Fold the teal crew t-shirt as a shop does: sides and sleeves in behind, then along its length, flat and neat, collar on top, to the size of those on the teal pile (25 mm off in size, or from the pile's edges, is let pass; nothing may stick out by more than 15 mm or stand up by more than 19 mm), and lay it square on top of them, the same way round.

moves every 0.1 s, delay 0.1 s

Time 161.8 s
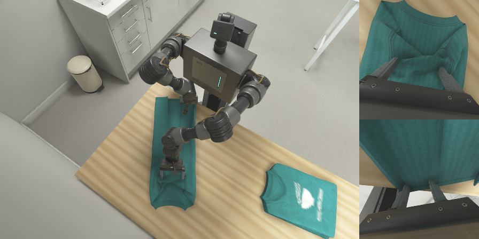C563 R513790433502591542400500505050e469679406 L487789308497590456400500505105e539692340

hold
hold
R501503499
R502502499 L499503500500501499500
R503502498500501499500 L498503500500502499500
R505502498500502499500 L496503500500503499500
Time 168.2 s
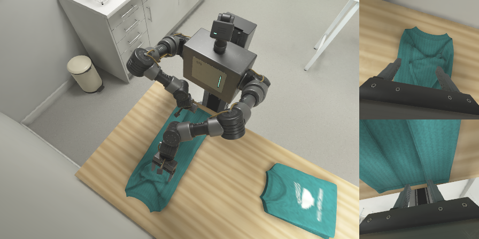C563 R516777412521593531416501555044e454675414 L474760305476590463416500554089e549679338

hold
R499500500 L503500504
R498501501499499500500 L506500508501500499500
R496501502 L511499513502500499500
R495501502 L514500518502500499497
R494501502 L518500524503500498500
R493502502500501501500 L521500528504500498496
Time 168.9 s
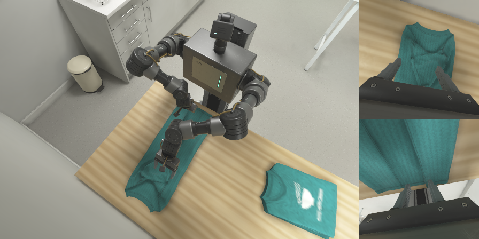C563 R515777412521593531416501554044e453675415 L478760311477591465416499554086e553677336

R492502503 L525500533504500497500e514488498
R492502503499500501500 L528501537505500497497e514488499
R492502503 L531502541506500496500e514489499
R491503504 L533503543507500496497e514491498
R491502503 L533504544507500495500
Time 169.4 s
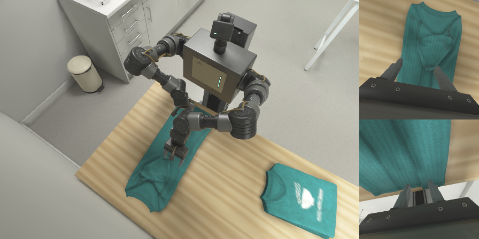C563 R511778414520593530416501555044e451675416 L490760326481594471416499554082e559672335

R491502503 L533504543507500495500
R491502503499500500500 L532505543507500495500
R491503503 L531506542507500496495
R491503503 L530506540507500495500
R491502503500500501500 L528507538507500495497e503497500
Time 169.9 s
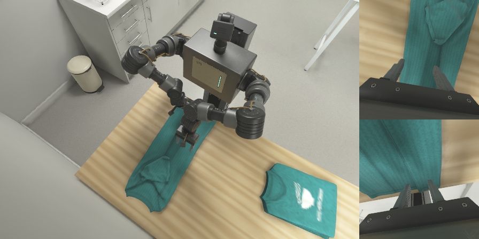C563 R507779415520594529416501555044e447676419 L507762348488598482416499554074e565670334

R492502503 L527508536507500495500
R492502503 L526508534507500496497
R493502503499500500500 L525508533507500495500
R494501502 L523509531507500495497
R496501501 L521510530507500495500
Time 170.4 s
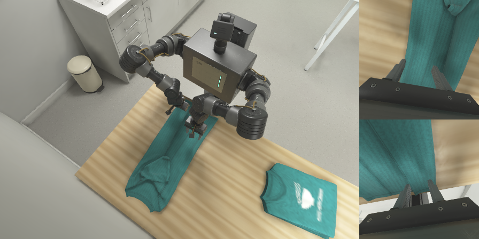C563 R503780417519594528416501555044e444676420 L520766365495600493416500554065e565670333

R497501501 L521511529507500496497
L520512527507500496500e496507498
R500502500 L518512525507500496497
R500504500 L516512523507500495500
R500506500 L515513521507500495500
